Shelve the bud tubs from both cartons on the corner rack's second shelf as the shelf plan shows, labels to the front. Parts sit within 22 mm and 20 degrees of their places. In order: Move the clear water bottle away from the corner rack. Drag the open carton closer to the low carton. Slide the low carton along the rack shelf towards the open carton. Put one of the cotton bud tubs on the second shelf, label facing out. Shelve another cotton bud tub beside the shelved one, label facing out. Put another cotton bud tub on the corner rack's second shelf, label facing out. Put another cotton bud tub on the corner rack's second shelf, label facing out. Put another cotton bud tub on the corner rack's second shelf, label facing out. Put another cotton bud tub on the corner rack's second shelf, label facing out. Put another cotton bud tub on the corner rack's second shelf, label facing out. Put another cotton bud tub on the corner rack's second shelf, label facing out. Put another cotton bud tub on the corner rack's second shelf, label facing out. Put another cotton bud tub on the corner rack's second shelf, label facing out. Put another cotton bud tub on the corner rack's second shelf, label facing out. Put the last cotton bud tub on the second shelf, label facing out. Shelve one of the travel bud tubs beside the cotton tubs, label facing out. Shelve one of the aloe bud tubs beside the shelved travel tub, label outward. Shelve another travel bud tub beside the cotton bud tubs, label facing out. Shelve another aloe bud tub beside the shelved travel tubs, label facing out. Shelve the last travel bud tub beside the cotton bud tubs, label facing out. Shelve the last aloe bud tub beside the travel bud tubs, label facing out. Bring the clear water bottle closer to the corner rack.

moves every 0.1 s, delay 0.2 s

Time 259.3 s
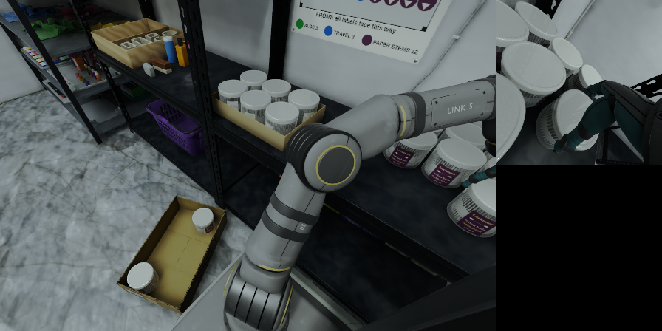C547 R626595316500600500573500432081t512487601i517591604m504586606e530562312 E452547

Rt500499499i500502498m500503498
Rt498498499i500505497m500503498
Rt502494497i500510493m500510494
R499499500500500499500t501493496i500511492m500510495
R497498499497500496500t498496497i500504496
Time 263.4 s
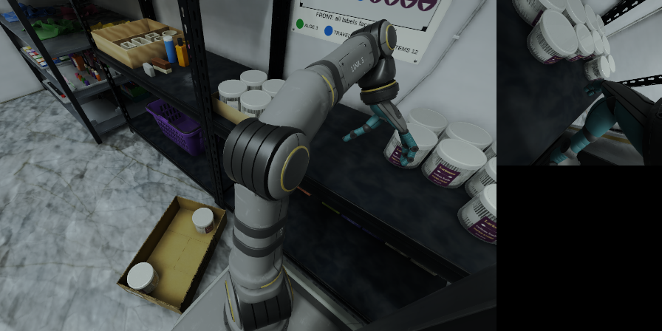C547 R569589344476595479591515462081t513476596i517602596m503603597e509553300 E452547

R411512515502476509500
R411515511503475509500
R411518508504474509500
R412523505504473509500
R413527502504472508500
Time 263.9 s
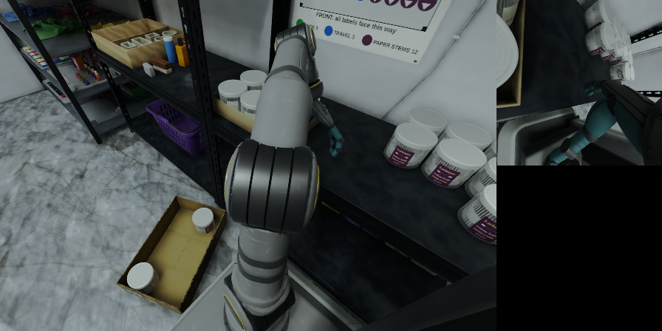C547 R535593351473592471596526493081t513476596i517602596m503603597e510550287 E452547

R416533499504472508500
R418537497504472508500
R421543495504472507500
R423548494503472507500
R426553493504471506500
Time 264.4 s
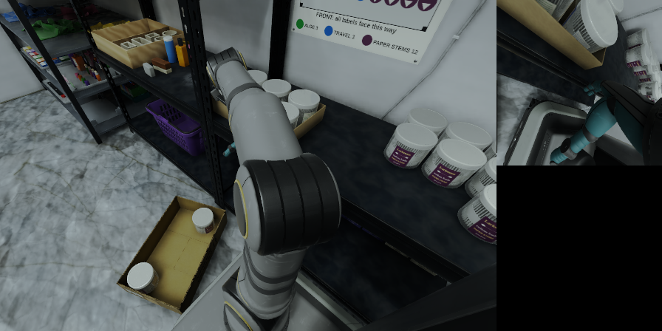C547 R501604352476591466589535530081t513476596i517602596m503603597e512549283 E452547

R429557492504471505500
R433561490504471505500
R436564489504472504500
R439566488504472504500
R441568488505472503500
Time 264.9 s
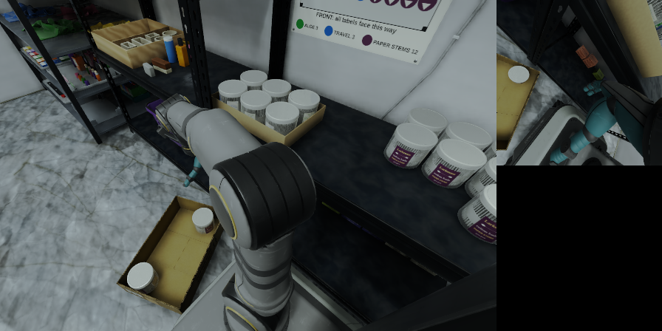C547 R473625349484591462568538563081t513476596i517602596m503603597e506550286 E452547

R444570487505472503500
R446572487506472503500
R448574485507472503500
R449575484508471503500
R450575483508471503500
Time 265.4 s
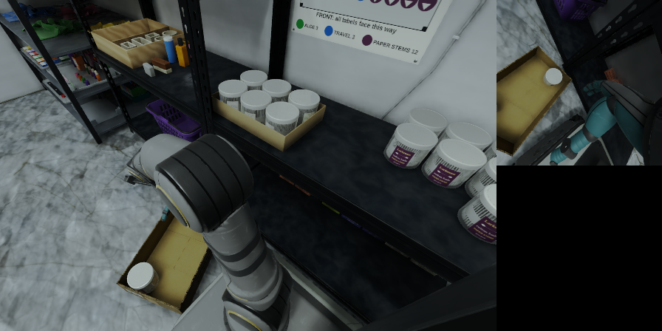C547 R450651344496593463538536585081t513476596i517602596m503603597e490553292 E452547

R451575481509471503500
R451574479510471503500
R451573477512471504500
R449570473514470506500
R448566470515469508500
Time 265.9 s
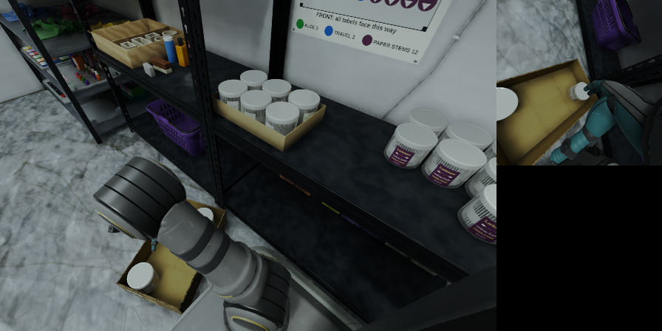C547 R431681337506596474501526597081t513476596i517602596m503603597e467566293 E452547

R450556469515470509500
R454544471514473509500
R467527479510481508500
R480513488
hold
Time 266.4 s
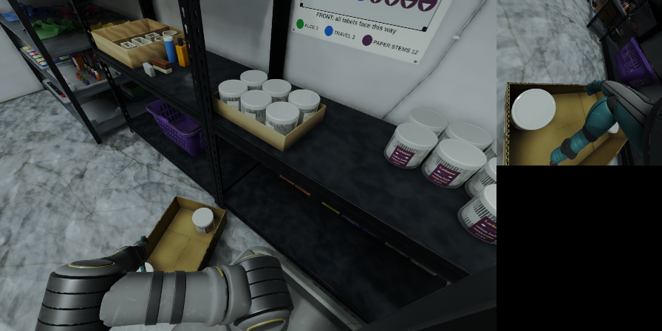C547 R406704328504600494463507593081t513476596i517602596m503603597e441591268 E452547

R497501499
hold
hold
R501513500500502500500
R501526500500504500500
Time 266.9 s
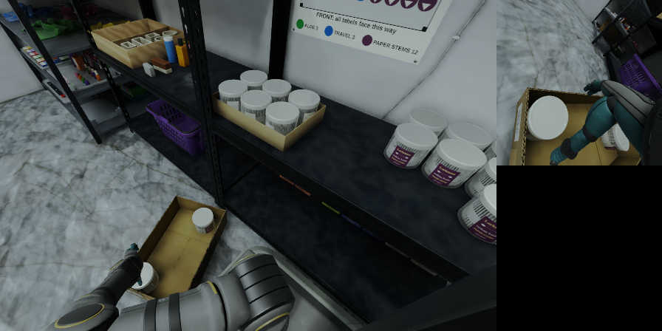C547 R401707325500600500455500589081t513476596i517602596m503603597e441600259 E452547

R501536500
R501539500500503500500
R501537500
R501535500
R500529500
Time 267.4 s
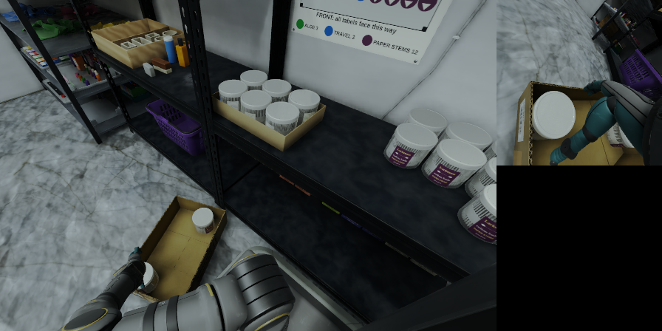C547 R401716325500600500458500591081t513476596i517602596m503603597e439609259 E452547

R500524500t500502502i500499501m500497502
R496515499t500505503i500497503m500495503
R493508497i500496503m500495503
R491502496i500495504m500496503
R490499496i500494504m500496503
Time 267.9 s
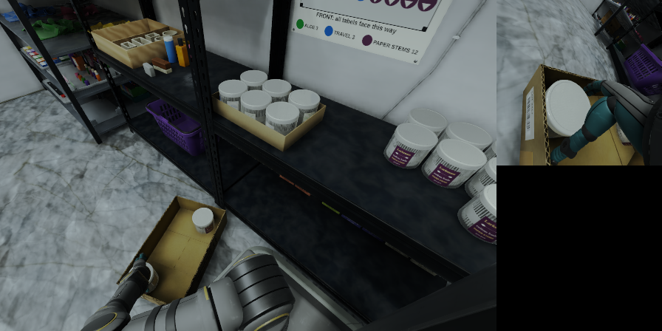C547 R401728325500600500459500591081t513478597i517601597m503600599e439620260 E452547

R492499497t500502501i500493504m500496503
Rt500502501i501498500m500495503
R499501499t500502502m500495503
Rt500502502m500494502
Rt500503502m500494501
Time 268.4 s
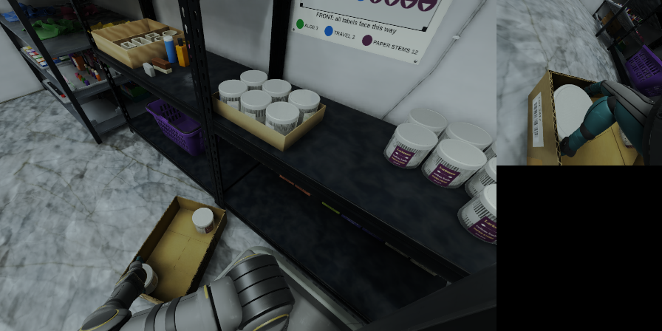C547 R398728323500600500459500591081t513483599i517594602m503594603e439620261 E452547

Rt500502500i500502499m500495500
Rt500502500m500495500
Rt500507502i499500500m500499500
Rt500512504i499495502m500497501
R500499500t500518505i499491503m500495501
Ri500492503m500493501
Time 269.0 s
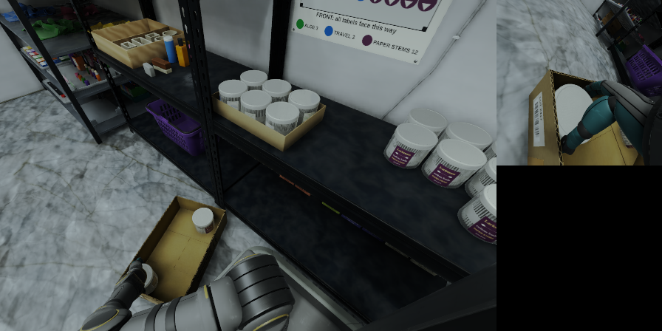C547 R398729323500600500459500591081t513486601i518596600m503586605e439620261 E452547

Rm500491501
hold
hold
R500494500
R500486500
R500473501
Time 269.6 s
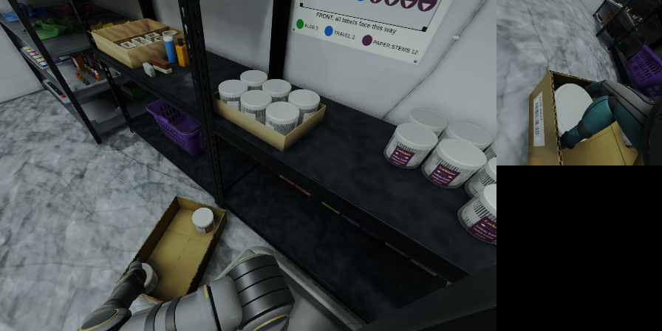C547 R398728323500600500458500591081t513489603i518593601m503588605e439619261 E452547

R500460501
R500447500
R500439500
R500441500
R501449500
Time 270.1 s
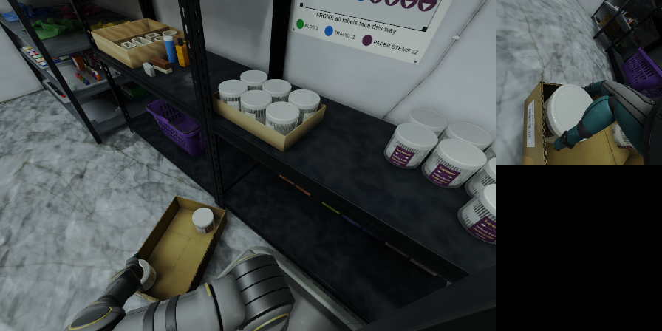C547 R398718323500600500459500591081t513490603i518593601m503588605e439610260 E452547

R501466500t499513503m502490501
hold
hold
hold
hold
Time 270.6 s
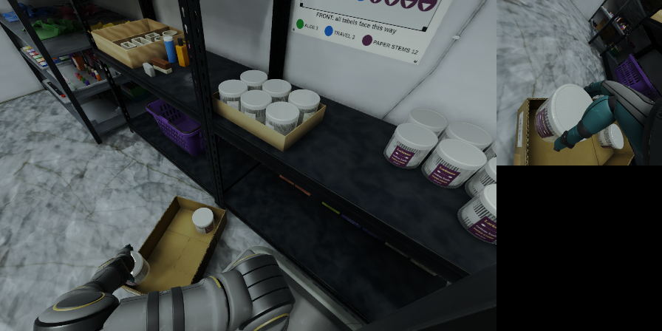C547 R398700323500600500458500591081t513489603i518593601m503588605e442592262 E452547

R505490517498503499500
R511479535497507497500
R519465553495510496500
R523455562494511496500
R525445563494510496500
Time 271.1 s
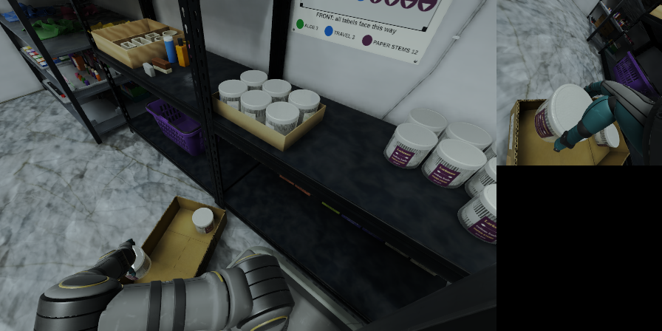C547 R400696329502600498462502593081t513489603i518593601m504588606e442589266 E452547

R526438561495509497500e543450567
R527432555496507498500e550453553
R528428550497506499500e554457540
R530425545497504500500
R531424541498504501500t500513503i498494502m500490501
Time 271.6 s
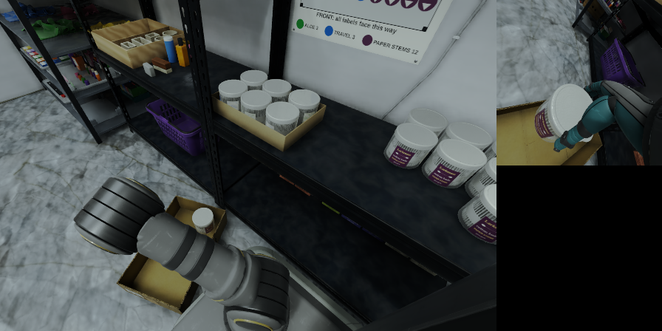C547 R415676350505599491473511596081t513489603i518593601m504588606e460572292 E452547

R533423537498503501500
R534423534
R536422530498502501500
R538423527
R541423524499501502500
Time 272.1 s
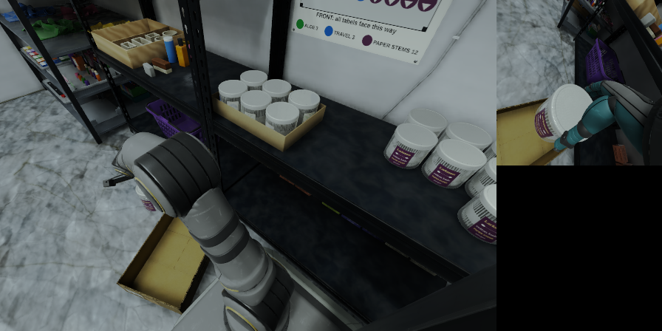C547 R427646366504599488477513596081t513489603i517593601m503588606e481558299 E452547

R544424521499501502500
R547425518499501503500
R550427515
R554428513500500503500
R557431510500500502500
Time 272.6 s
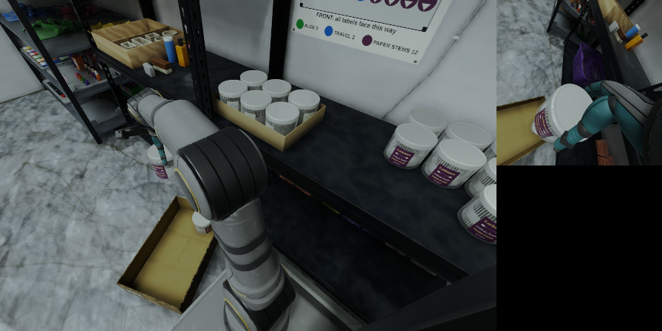C547 R444616375501599486478514597081t513489603i517593601m503588606e496552294 E452547

R561434507500500503500
R564437504
R568441500499501503500t499512503i500493502
R572445497
R575451493500501502500
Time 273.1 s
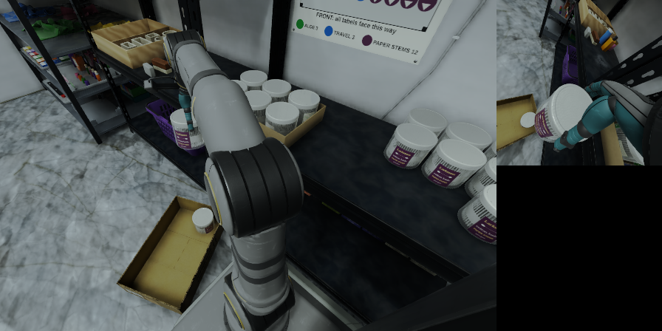C547 R467590378497599486478513597081t513489603i517593601m503588606e505550288 E452547

R578456490500501502500
R580462487500501502500
R582467484500502502500
R583474481
R584480478500502501500
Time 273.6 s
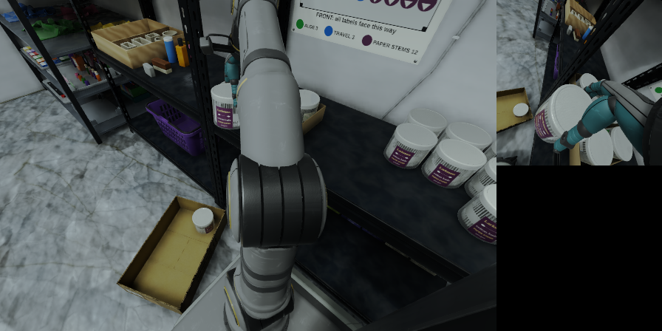C547 R497572375493599486479512597081t512488603i517592601m503587606e510549284 E452547

R585486475501502501500
R585491473501503500500
R584497470501504500500
R583502468501504499500
R582508466501505499500
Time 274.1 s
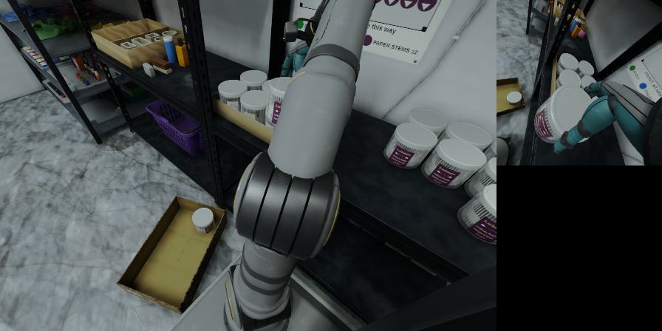C547 R530565366491599487482511598081t512488603i517592601m503587606e513549282 E452547

R581511464502505498500
R579516461502506498500
R577519459503506497500
R574524457503507496500
R571527455503507495500
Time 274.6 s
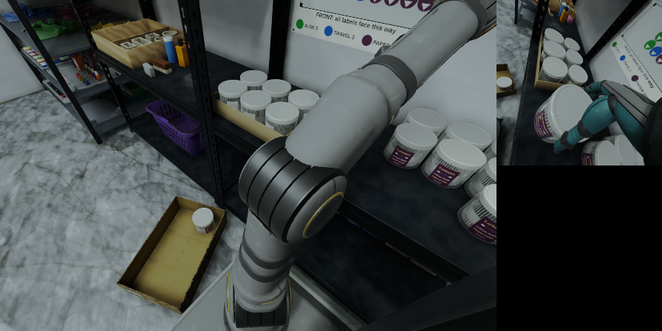C547 R563569352491599490488509599081t512488603i517592601m503587606e515550287 E452547

R568530452504508495500
R565533451505509494500
R562535456505508494500
R557536465504507495500
R550534479502505496500
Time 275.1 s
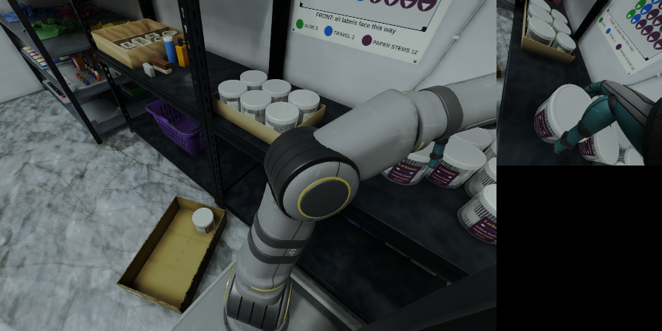C547 R591580335496600497499503600081t512488603i517592601m503587606e521552294 E452547

R542531491
R530526499
R520521502
R510513502
hold
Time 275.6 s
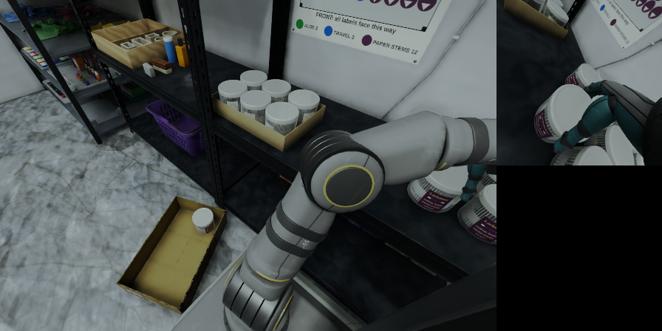C547 R608593328500600500504500600081t512488603i517592601m503587606e532558301 E452547

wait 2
Rt500510503i499496502m501493501
Rt500503501i500499500m500498500
R500499500t500500499i500500499m500501500
Rt500500499i500501499
Rt500498499i500502499m500502499
Rt500497499i500503499m500503499
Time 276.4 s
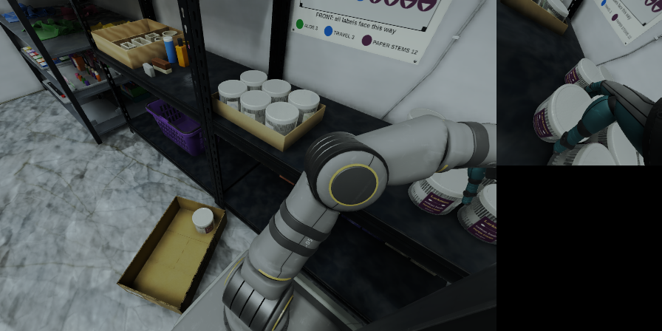C547 R610595328500600500505500600081t512486602i517593601m503588606e535559302 E452547

Rt500494497i500507496m500508496
R499498501t498494497i500507496m500509495
R499490501
R498480500t501498499i500502500
R492471499t500498498i500502499m500503497
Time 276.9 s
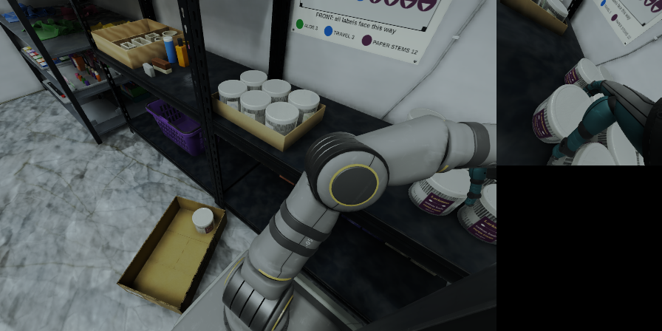C547 R610595328500600500505500600081t512482599i517599597m503596602e535559302 E452547

R484468499t501498499i500501500m500503498
R478470498t500497497m500504497
R477475498t501497498
R483483498
hold
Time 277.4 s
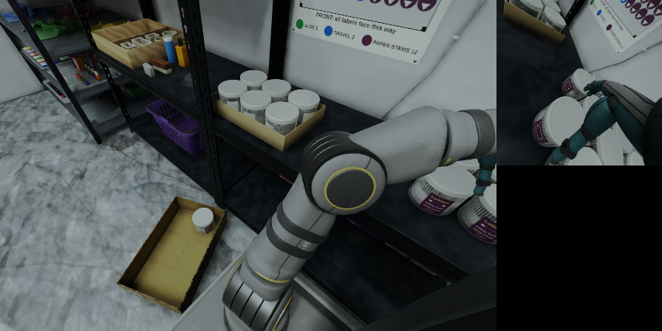C547 R606585328500600500505500600081t512477597i518602596m503602598e533557300 E452547

hold
hold
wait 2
R481510505500491502500
R462521509501482504500
R441530514501473507500
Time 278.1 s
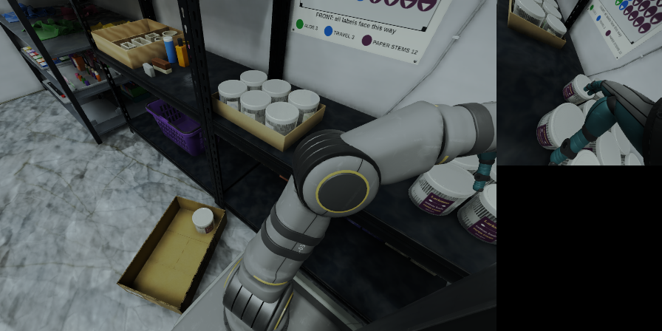C547 R603582327500600500505500600081t513476596i518602596m503603597e529555298 E452547

R430534515501468508500
R422533517501467507500
R418531518501467506500
R415528518501467505500
R415526518500468504500
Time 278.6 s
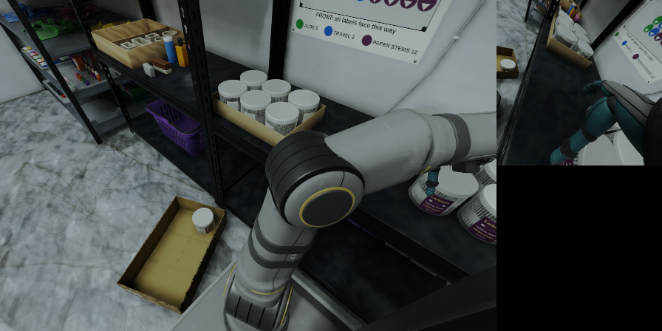C547 R582592332493600500473498596081t513476596i518602596m503603597e520551290 E452547

R414524518500470503500
R414524519500472502500
R414525519500473500500
R415527519501474499500
R416530519501475498500
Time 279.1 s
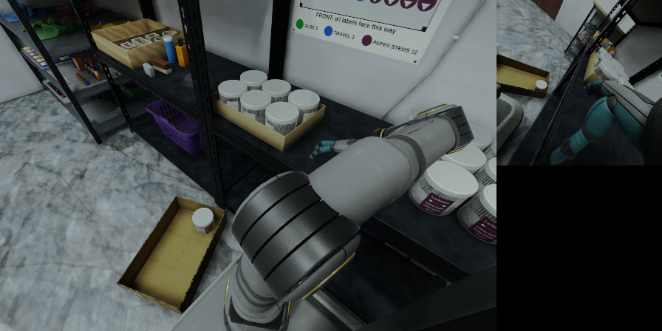C547 R549603339488599497436495577081t513476596i518602596m503603597e513550273 E452547

R418534520501476497500
R420539520501477496500
R422543521501478495500
R425548521501480494500
R428553522501481494500
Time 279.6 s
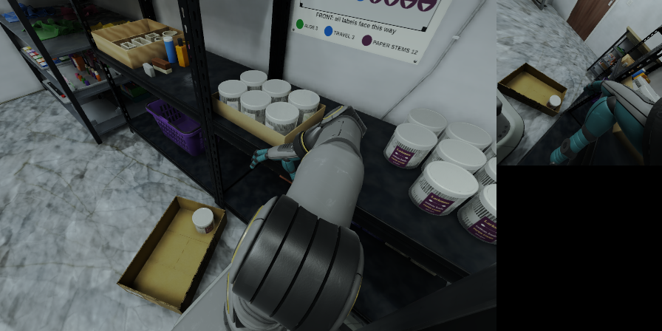C547 R520613345493600494415497553081t513476596i518602596m503603597e513550269 E452547

R432557522502483493500
R436562522502484493500
R441565523503486493500
R445569524503487494500
R449572525503488495500
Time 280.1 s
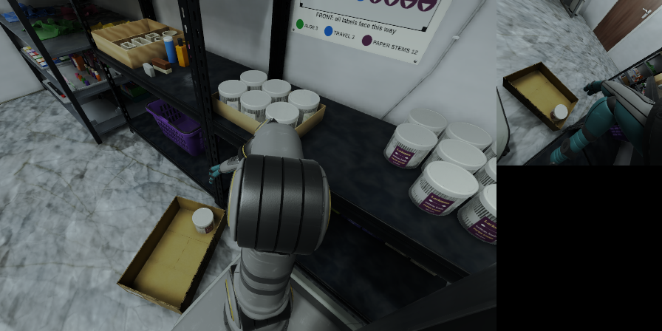C547 R489635354504600495404505526081t513476596i518602596m503603597e510549284 E452547

R453575526502490495500
R457577527502492496500
R461578528502494498500
R465579530502496500500
R469580532502498502500
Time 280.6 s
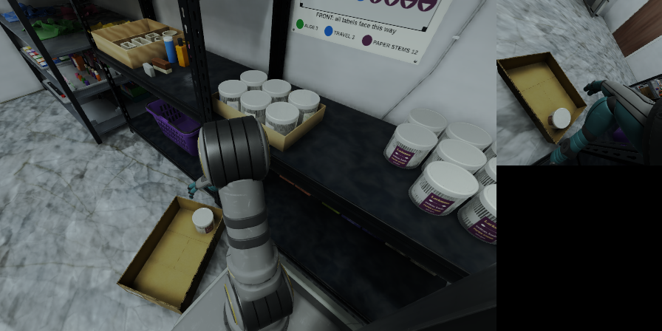C547 R469663363513599499401513510081t513476596i518602596m503603597e497558310 E452547

R473580535501501505500
R477578537501504508500
R482570536500506511500
R488558532500506511500e508564531
R493538522500505509500e507545519
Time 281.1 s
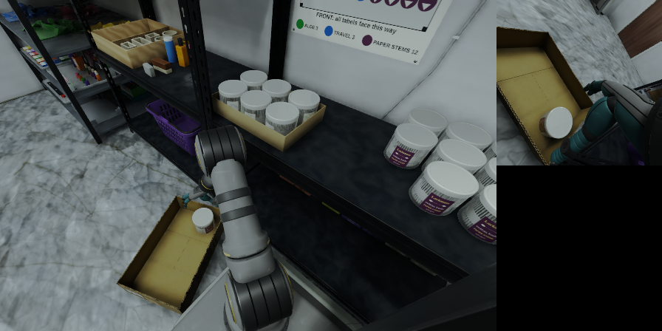C547 R457694375510599500401510506081t513476596i518602596m503603597e490581333 E452547

R497521513
hold
R500502503501501501500
hold
R501500501
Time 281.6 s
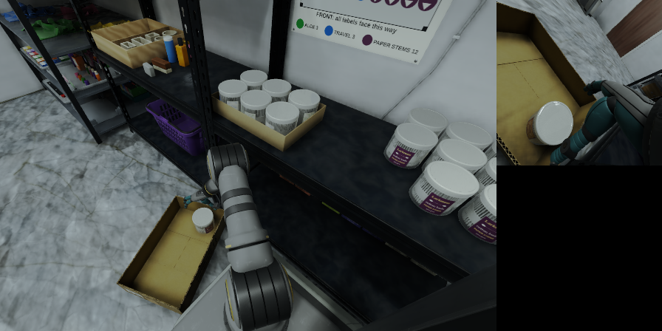C547 R453709383500600499401500511081t513476596i518602596m503603597e492598341 E452547

hold
R501507500
R500520500
R500531500
R500537500
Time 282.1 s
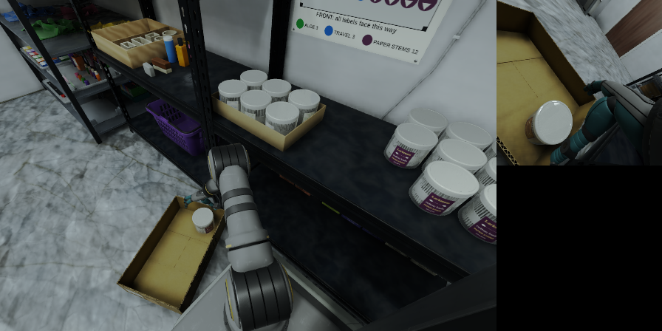C547 R453709384500600500401500512081t513476596i518602596m503603597e492598341 E452547

R500537500
R500536500
R500532500
R500526500
R500519500t500505503i500494504m500495504
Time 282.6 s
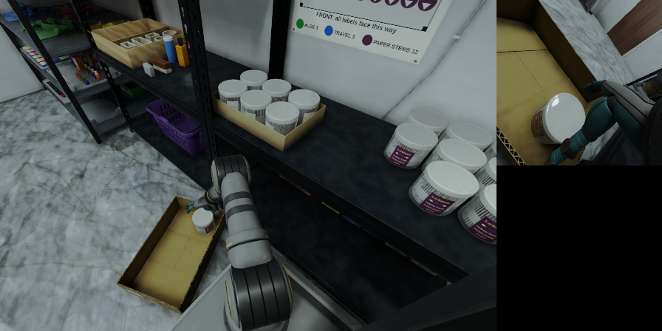C547 R453722384500600500401500512081t513476596i518602596m503603597e493610343 E452547

R500512500
Ri500494504m500495504
Ri500493504m500494503
Rt500501501i500498501m500494503
Rt500502501m500494503
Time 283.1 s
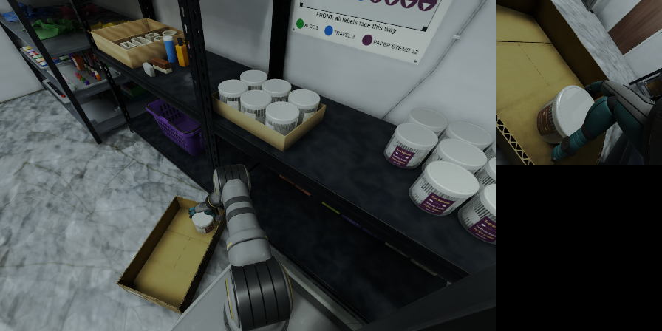C547 R453730384500600500401500512081t512480598i518598600m503598601e493617343 E452547

Rt500503502m500495503
Rt500503502i500501499m500495502
Rt500504502m500495501
Rt500506503m500495500
Rt500505502i500499500m501500500
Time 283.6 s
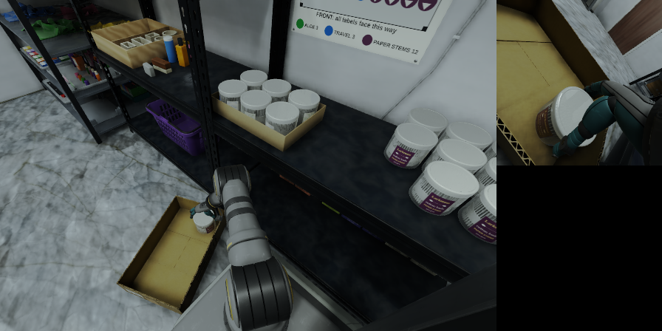C547 R453730384500600500401500512081t512483600i518595601m503591605e493618343 E452547

Rt500510503i500496502m500498501
Rt500516504i500492503m500494501
Rt500518504i500490503m500491501
R499499500m500491501
R499494500m500491501
R499486500
R500473500t500513503
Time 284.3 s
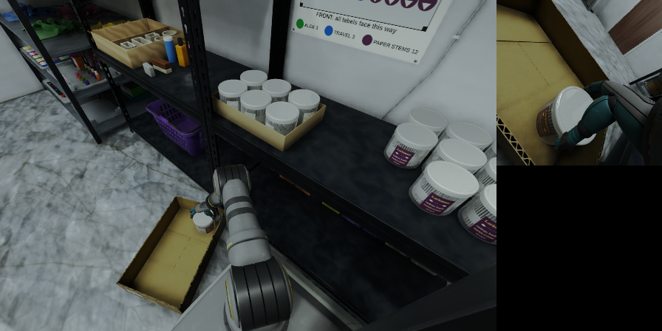C547 R453730384500600500401500512081t513490603i518592601m503589605e493617343 E452547

R500460500
R500447500e497451494
R500439500
R500441500
R500449500
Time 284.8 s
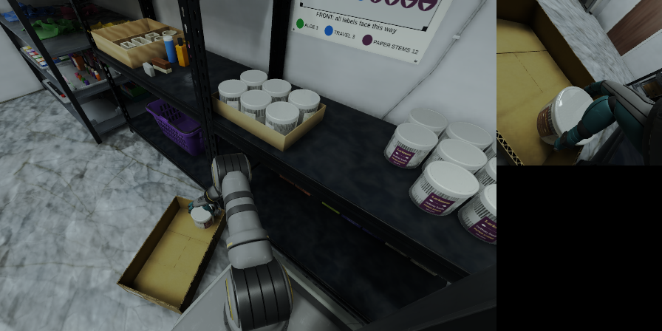C547 R453717384500600500401500512081t513489603i518592601m503589605e493607343 E452547

R501466500
hold
Rt499514503m501490501
hold
R500499500
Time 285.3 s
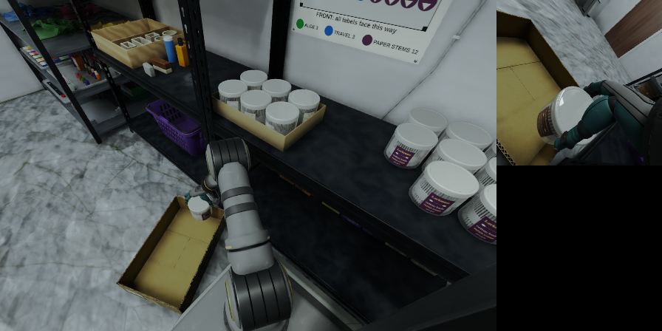C547 R453701384500600500401500512081t513489603i518592601m503589605e492592339 E452547

hold
R500491494500499499500
R501476483499498498500
R503458472499497497500
R506441465498497496500
R510430464
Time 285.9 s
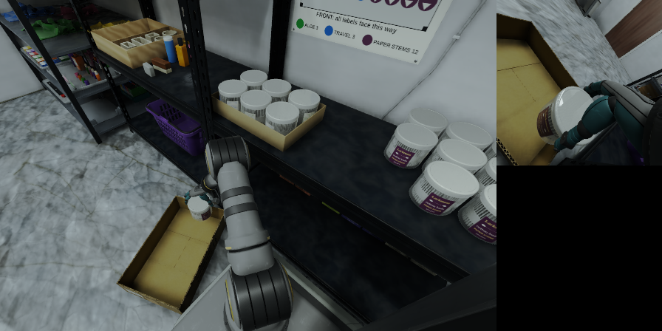C547 R453699382501600500401501511081t513489603i518592601m503589605e492589338 E452547

R514423467498500498500
R518420472498502500500
R521418476498504501500t499513502i499493502m501490501
R525418480498505501500
R528418482498506502500
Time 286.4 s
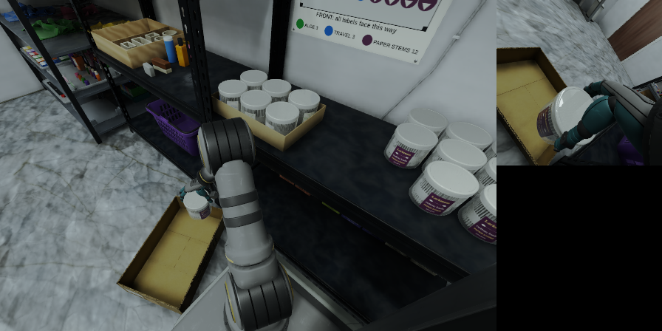C547 R457673369504600499401504510081t513489603i518592601m503589605e495566321 E452547

R531419485498508502500
R535420486499509502500t498510502i499492503m501488501
R538421488499511502500
R542423488499512502500
R545425488499514503500
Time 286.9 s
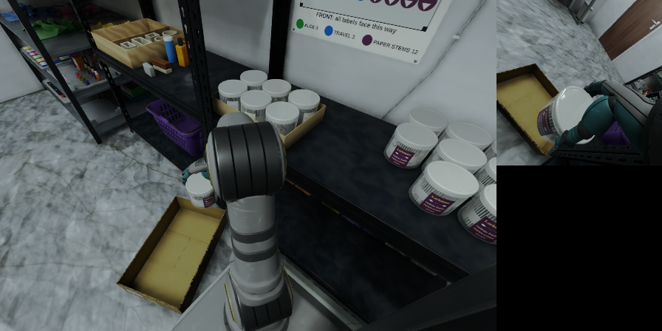C547 R468641363501600497402502518081t513491603i518593601m503590605e504552297 E452547

R550427488499515502500
R554430488499516502500
R557433488498518501500
R562438487498519501500
R566443486498521500500
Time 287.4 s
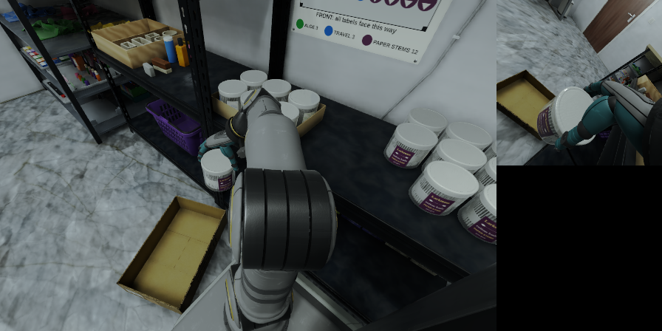C547 R485612358497600497407498536081t512490603i518592602m503589605e511549277 E452547

R570449485498522500500
R574455484498524499500
R578462484498526499500
R581468483498527498500
R583476483498529498500
